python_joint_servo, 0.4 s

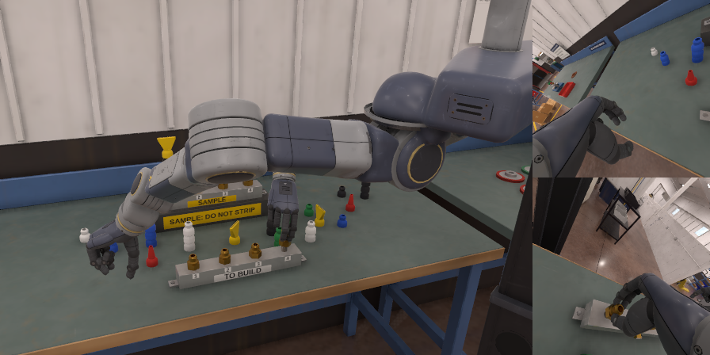R joints 8 53 -61 58 87 -90 -97, 443 42 938, 0 12 -99, -71 70 9, 13, tips 15 29 124, 24 57 125, 6 58 126, -11 43 56, -22 42 51. L joints 68 99 -124 83 69 -29 56, 538 461 992, 0 0 -100, -94 -34 0, 38, tips 15 -20 124, 23 -74 125, 6 -73 125, -10 -40 66, -21 -39 60. Torso joints 686. Base. Camera -221 866 1555, 61 -68 -40, -74 -67 2
right.servo_j([0.131, 0.934, -1.069, 1.004, 1.522, -1.565, -1.687])
right.gripper.move(0.013)
right.move_thumb(0.015, 0.029, 0.124)
right.move_index(0.024, 0.057, 0.125)
right.move_middle(0.006, 0.058, 0.126)
right.move_ring(-0.011, 0.043, 0.056)
right.move_little(-0.022, 0.042, 0.051)
left.servo_j([1.185, 1.728, -2.164, 1.449, 1.205, -0.504, 0.971])
left.gripper.move(0.038)
left.move_thumb(0.015, -0.020, 0.124)
left.move_index(0.023, -0.074, 0.125)
left.move_middle(0.006, -0.073, 0.125)
left.move_ring(-0.010, -0.040, 0.066)
left.move_little(-0.021, -0.039, 0.060)
torso.move(0.686)
base.move(0.000, 0.000, 0.000)

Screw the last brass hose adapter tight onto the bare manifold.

right.servo_j([0.085, 0.962, -1.072, 0.945, 1.522, -1.579, -1.666])
right.gripper.move(0.000)
right.move_thumb(0.016, 0.048, 0.118)
right.move_index(0.022, 0.050, 0.123)
right.move_middle(0.005, 0.045, 0.118)
right.move_little(-0.022, 0.041, 0.051)
left.servo_j([1.184, 1.727, -2.164, 1.449, 1.206, -0.504, 0.970])
left.gripper.move(0.039)
left.move_thumb(0.016, -0.020, 0.124)
